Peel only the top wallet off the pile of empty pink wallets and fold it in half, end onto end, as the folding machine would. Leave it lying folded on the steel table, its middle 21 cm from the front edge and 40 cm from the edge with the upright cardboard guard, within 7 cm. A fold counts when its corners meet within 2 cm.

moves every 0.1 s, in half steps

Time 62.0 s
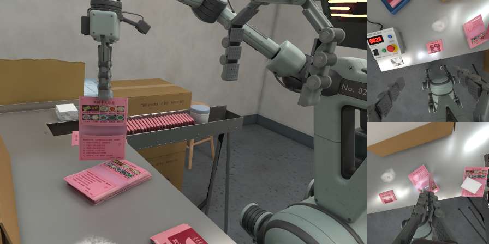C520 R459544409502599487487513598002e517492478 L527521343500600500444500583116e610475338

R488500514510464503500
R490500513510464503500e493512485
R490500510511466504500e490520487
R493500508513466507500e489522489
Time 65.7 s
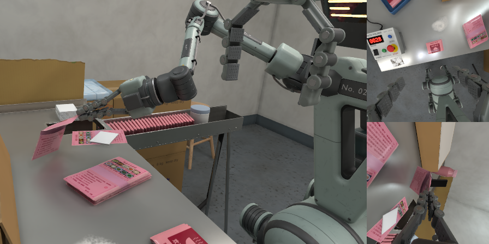C520 R445562418408538510463407504002e514502488 L527521343500600500444500583116e610475338

R458540504501498514500
R462542504
R470546503500500500500e488530491
R477548503
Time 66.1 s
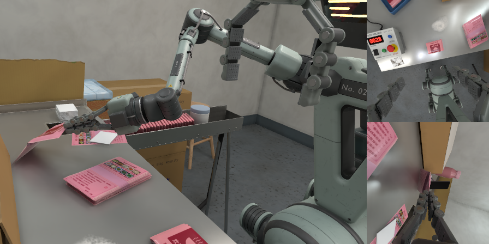C520 R438572418406534510466406503002e511508485 L527521343500600500444500583116e610475338

R484550502
R490550500e495508474
R496546501499500496500e498496471
R500540500498500491500e500494480
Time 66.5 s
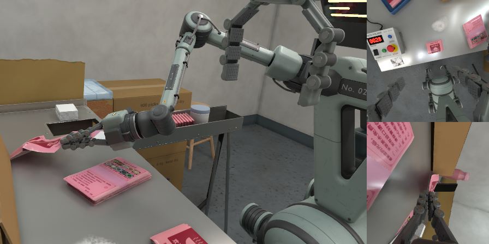C520 R436582418407536509464407504002e510510480 L527521343500600500444500583116e610475338

R500532503499500486500
R497526500499500483500
R497522500499500478500
R500516500497500477500
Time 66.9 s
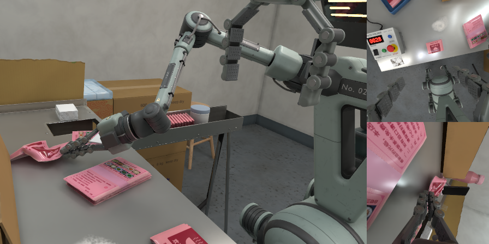C520 R435588419413549509452413505002e510510480 L527522343500600500444500583116e610475338

R500508500498500484500
hold
R500500500
hold
R500498500500500500512
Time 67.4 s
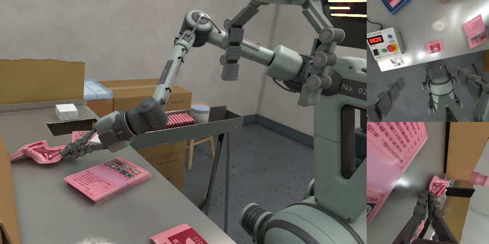C520 R435588418416553509447415505002e510510481 L527521343500600500444500583116e610475338

R502494499
R503492500
R507490500
R514490499499500498512
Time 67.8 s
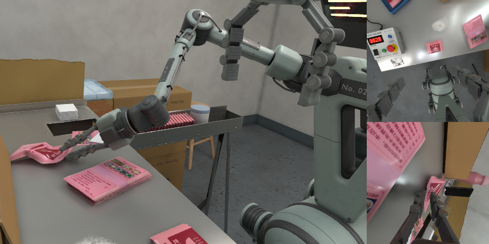C520 R437587418416553509447415505015e510509481 L527521343500600500444500583116e610475338

R528480496498500494500
R538466496499500488516
R542444496499500483500
R542430496499500478525
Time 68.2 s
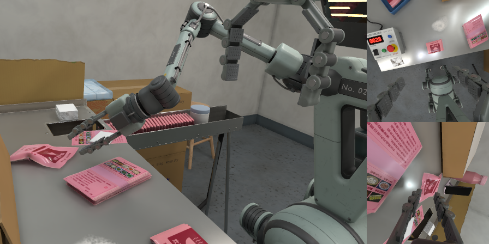C520 R445577417421561508439421506037e513503485 L527522343500600500444500583116e610475338

R538420496499500478500
R529424498499500483500
R516452498500500490500
R503484498
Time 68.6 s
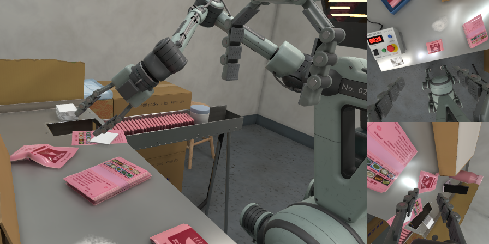C520 R450564417428569507431428507050e517495490 L527521343500600500444500583116e610475338

hold
hold
R468518504500500493492
R435538507499500486484
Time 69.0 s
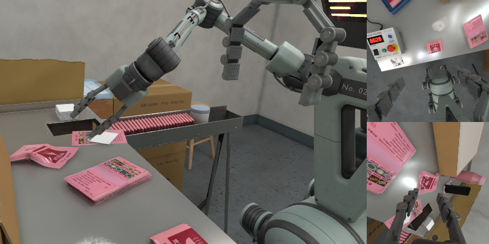C520 R445567418431572507428431507050e516496490 L527521343500600500444500583116e610475338

R422548507499500483500e479540483
R425544507498500484477
R425542507498500484500
R429544506497500487500
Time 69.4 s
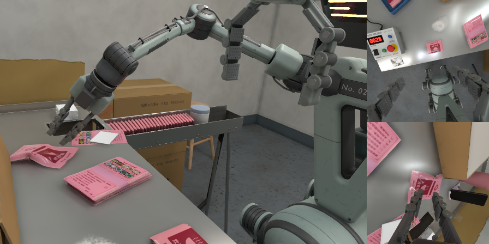C520 R429577419441581507420441508026e512505484 L527521343500600500444500583116e611475338

R450546503498500491500
R472542504
R490534503e497508490
R498526501e501496492
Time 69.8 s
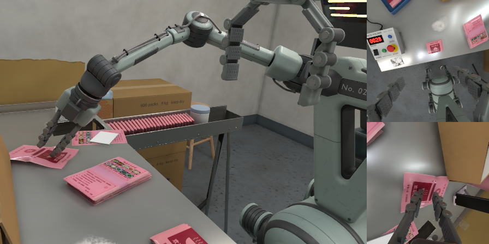C520 R423586420443582506418443508026e510510479 L527521343500600500444500583116e610475338

R507512500
R517504502
R534500504
R550500507
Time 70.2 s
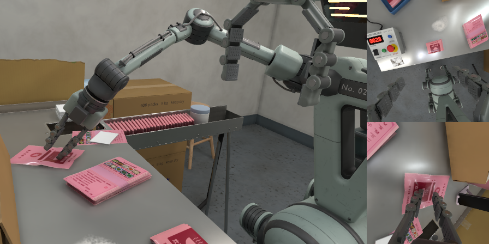C520 R429586420443582506419443508026e510508481 L527522343500600500444500583116e610475338

R556500507
R554500509500500500500
R539500505
R522500503499500498500
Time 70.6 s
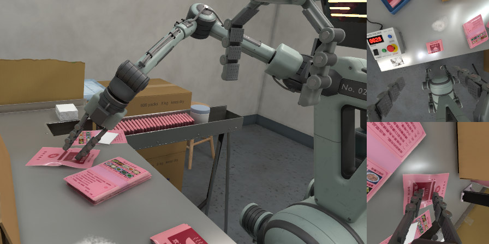C520 R439586422442582506419442508026e512504487 L527521343500600500444500583116e610475338

R507492502495500494500
R500486503493500488500
R494486502487498480500
R490492503483496475500
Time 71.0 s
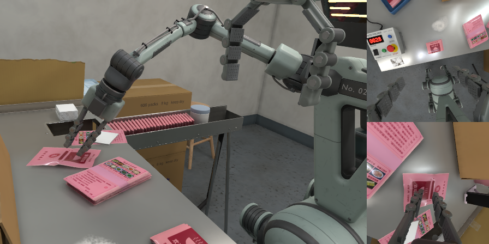C520 R439584422452588499413453512026e513505490 L527521343500600500444500583116e610475338

R488494504484494472500
R490494503484494472500
R490494503482496473500e496510498
R488496504483496475500e496504488
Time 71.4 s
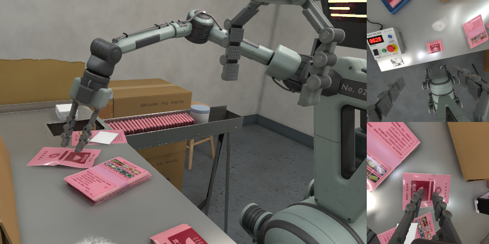C520 R436583423472595485404474513026e512508492 L527521343500600500444500583116e610475338

R488492501483494475500e492510483
R490494503484494472500e490520477
R491496505484496472500e489514466
R491496502483496475500e493500452
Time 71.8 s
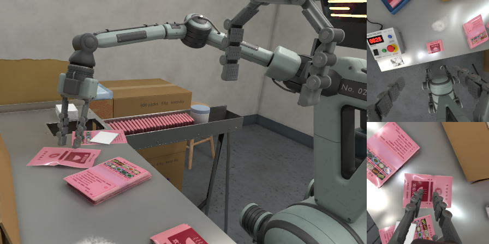C520 R434582424493596472401496511026e510511487 L527521343500600500444500583116e610475338

R493492498489496486500e498496464
Re500498487
hold
hold
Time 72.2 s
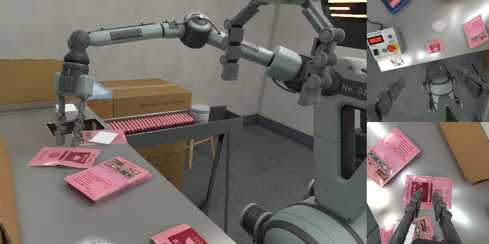C520 R433581424497595469400500510026e510511482 L527521343500600500444500583116e610475338

R500500500
L500506500
R500498500e503506500 L500514500e500514500
Re504514499 L500524500e500526503
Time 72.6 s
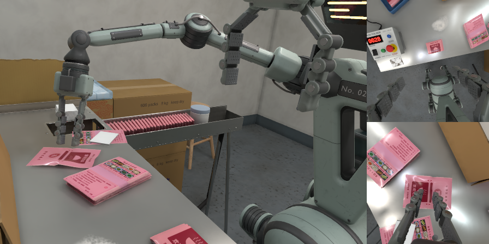C520 R433581424497595469400500510026e510511482 L527524343500600500444500583116e610476337

Re504520499 L500530500e500532503
Re503520498 L500530500e500532500
Re503520498 L500530500e500532500
R500500500e503518498 L500528500e500530500
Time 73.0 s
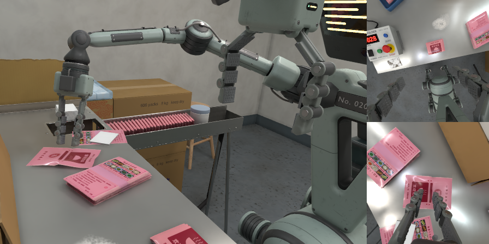C520 R433581424497595469400500510026e511516482 L527531343500600500444500583116e610483338

R500502500e503514498 L500520500e500522500
Re502508499 L500510500e500510500
R500500500
hold
hold
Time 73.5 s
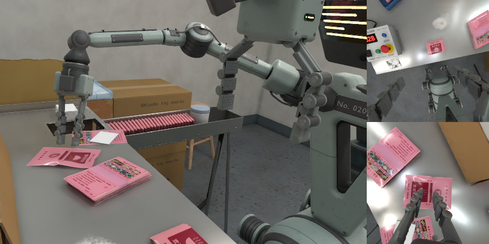C520 R433581424497595469400500510026e511518481 L527533343500600500444500583116e610486338

R498510497498492501500
R495518494497484500500
R494524492496480498500e493516465
R494524492496480501500e496500455
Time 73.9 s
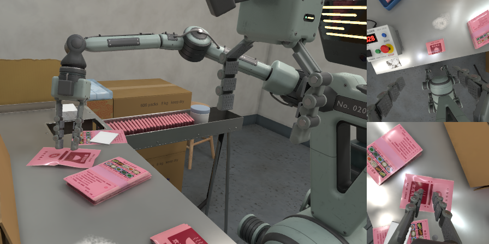C520 R432584423501594467400501500026e510521477 L527533343500600500444500583116e610486338

R495520494e499496466
R496518498e499498483
R498516501500500500500e500500493
R501512502
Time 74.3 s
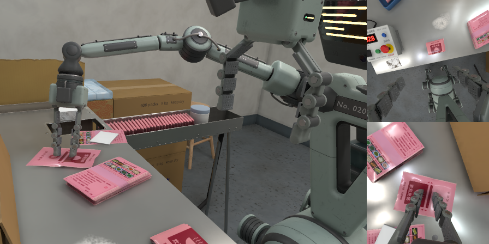C520 R432588422502594466400500495026e510520472 L527533343500600500444500583116e610486338

hold
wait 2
R500504500500500500495
hold
hold
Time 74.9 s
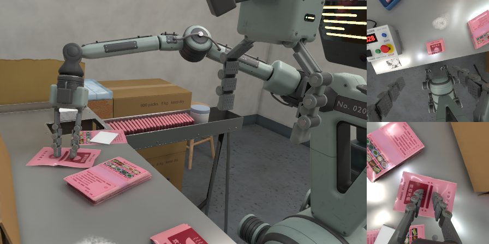C520 R432588422501594466400499495026e510520473 L527533343500600500444500583116e610486338

hold
hold
hold
hold
hold
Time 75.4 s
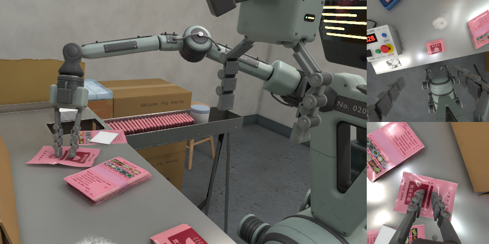C520 R432588422501594466400499495021e510520473 L527533343500600500444500583116e610486338

R502504499502500499496
hold
R500504500500500500500
R500504500500500500496
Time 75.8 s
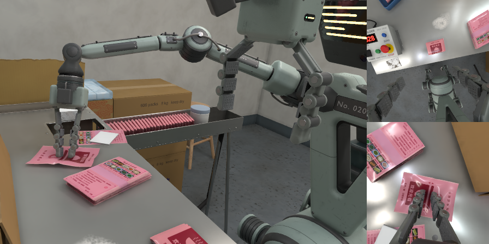C520 R432588422502594466400500495016e510520473 L527533343500600500444500583116e610486338

hold
hold
hold
R500504500500500500497
R500504500500500500497
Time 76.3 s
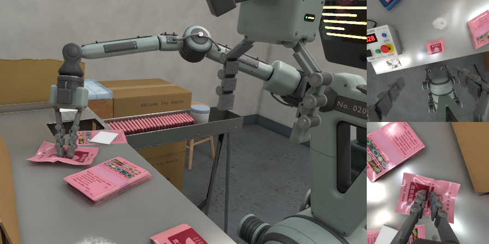C520 R432589422502594466400500495011e510520473 L527533343500600500444500583116e610486338

R500504500500500500497
R500504500500500500495
R500504500500500500505
hold
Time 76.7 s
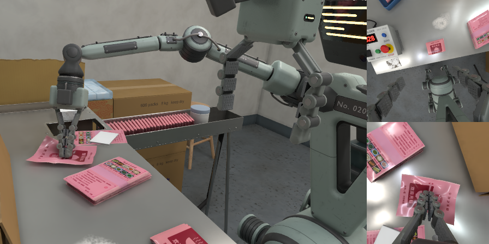C520 R432589422501594466400500495001e510520473 L527533343500600500444500583116e610486338

R500502500499500498507
hold
R500504500500500500500
hold
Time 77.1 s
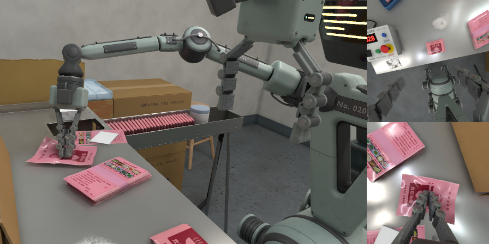C520 R432589422502594466400500494005e510520473 L527533343500600500444500583116e610486338

hold
R500504500500500500495
hold
R500504500
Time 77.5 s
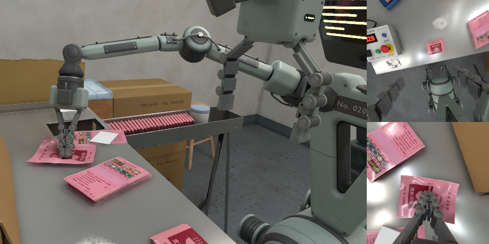C520 R432589422502594466400500494000e510520473 L527533343500600500444500583116e610486338

hold
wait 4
R500502500502500499510
R500502500502500499516
R500502500500500500500
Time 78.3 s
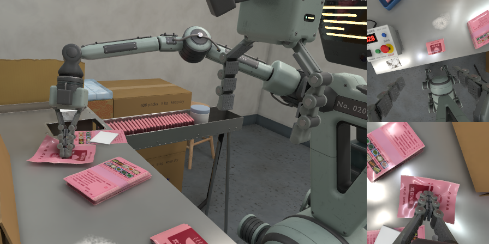C520 R432589422502594466400500494000e510521472 L527533343500600500444500583116e610486338

R500500500 L500500500
hold
hold
hold
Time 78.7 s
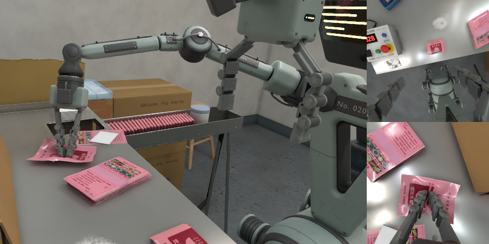C520 R432589422502594466400500494015e510520473 L527533343500600500444500583116e610486338

R500504500500500500507
hold
R500502500
hold
R500502500500500500505
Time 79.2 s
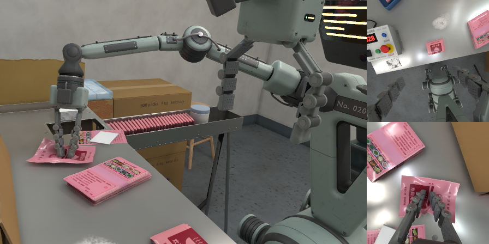C520 R432589422502594466400500494022e510520473 L527533343500600500444500583116e610486338

hold
hold
hold
R498498501
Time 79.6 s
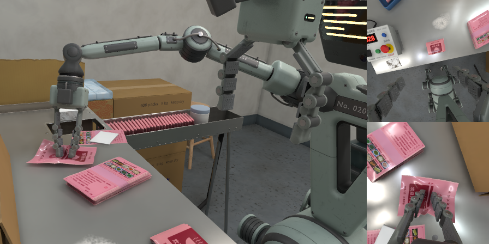C520 R432589422502594466400500494026e510520473 L527533343500600500444500583116e610486338

R497488500
R499478498
R502468499
R500464500e501498504
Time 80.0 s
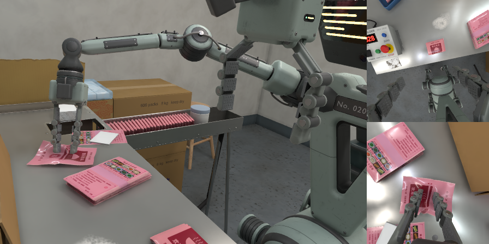C520 R432584422502594466400500494028e510519473 L527533343500600500444500583116e610486338

R499476498
R500494500
hold
hold
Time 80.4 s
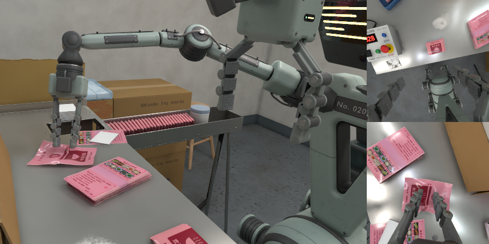C520 R432581422502594466400500494028e510519473 L527533343500600500444500583116e610486338

R495498529504502499524e498504514
R489500554507504500500e496512528
R492518542e497510522
R498536514e499506506
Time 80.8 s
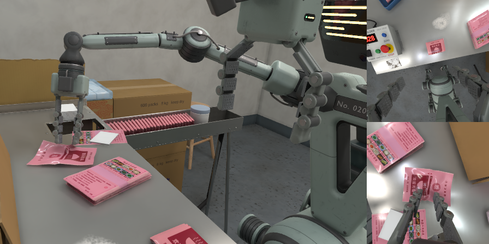C520 R430584429501595469400500496035e510521477 L527533343500600500444500583116e610486338

R500536500e500502497
R500524500e499502496
R500514500e501498494
R500510500501500502505
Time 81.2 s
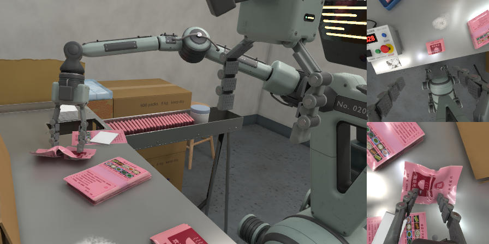C520 R430589429501595469400500496054e510521476 L527533343500600500444500583116e610486338

hold
R500504500500500500505
hold
R500502500502500499505
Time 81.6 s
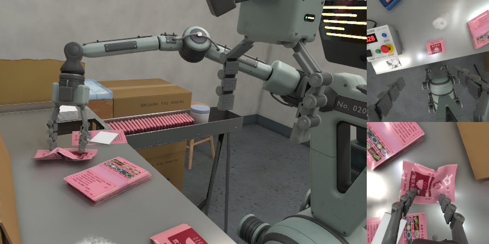C520 R430589429501595469400500496063e510521476 L527533343500600500444500583116e610486338

R500504500
R500504497500500500504
hold
R500504500
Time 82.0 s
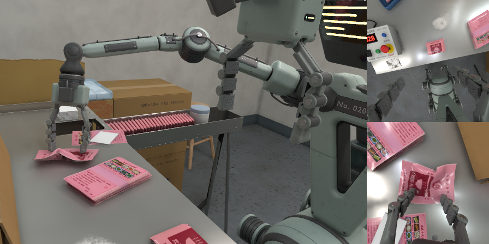C520 R430589429501595469400500496069e510521476 L527533343500600500444500583116e610486338

hold
hold
hold
R500500500
R500494500
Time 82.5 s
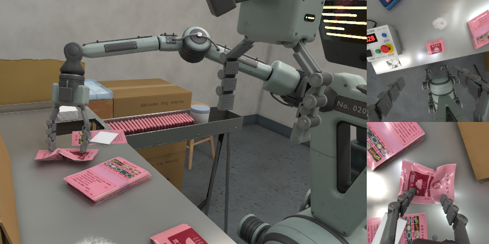C520 R430589429501595470400500496069e510521476 L527533343500600500444500583116e610486338

R500480500
R500466497e501498504
R503456485e500500503
R506456478e500498497
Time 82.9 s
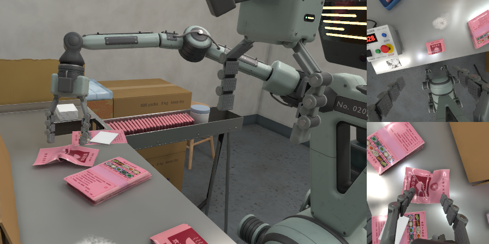C520 R431581427501595469400500496070e510520476 L527533343500600500444500583116e610486338

R505472484
hold
hold
R505514474492500499511
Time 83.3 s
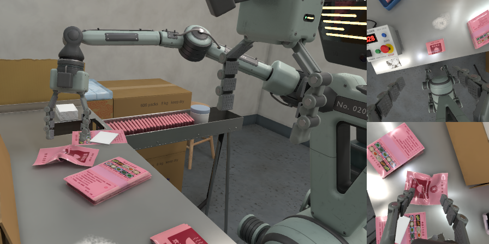C520 R431579425501595469400500496070e510520476 L527533343500600500444500583116e610486338

R507526454484500499500e497506500
R504538466e499502496
R501538489e500500493
R502532499e501498494
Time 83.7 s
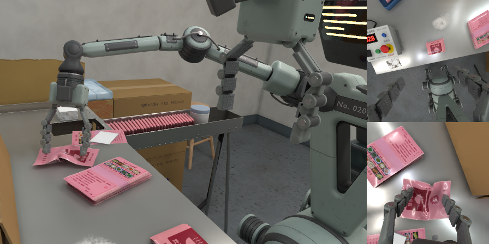C520 R433587419501593463400500496080e510521475 L527533343500600500444500583116e610486338

R500522500e501498494
R500512500e501498494
R500508500500500500503e500500497
R500506500e500500497
